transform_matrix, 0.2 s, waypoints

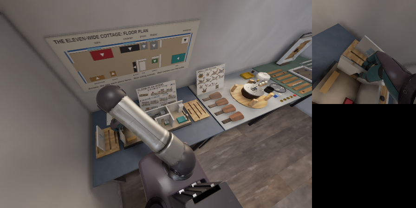R 459 274 154, 0 -9 -100, -4 100 -9, 6, tips 13 33 126, 20 55 125, 3 54 124, -10 40 66, -21 39 60. Base. Camera 14 129 944, 58 -23 -78, -36 -93 0
matrix: -0.999 -0.041 -0.003 0.459 -0.040 0.995 -0.088 0.274 0.007 -0.088 -0.996 0.154; gripper: 0.006; thumb: 0.013 0.033 0.126; index: 0.020 0.055 0.125; middle: 0.003 0.054 0.124; ring: -0.010 0.040 0.066; little: -0.021 0.039 0.060
base: 0.000 0.000 0.000

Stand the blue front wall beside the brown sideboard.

matrix: -0.998 -0.050 -0.034 0.458 -0.047 0.995 -0.090 0.274 0.039 -0.088 -0.995 0.149; gripper: 0.000; thumb: 0.018 0.063 0.114; index: 0.020 0.040 0.119; middle: 0.005 0.043 0.118
